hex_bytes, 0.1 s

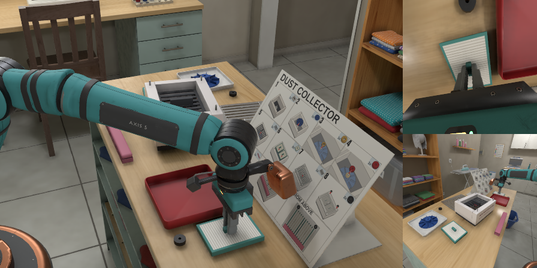R 70 743 777, 0 100 0, -38 0 93, 11. Camera 775, 0 54 84, 100 -1 0

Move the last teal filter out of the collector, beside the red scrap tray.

7FF801800800800800FFF
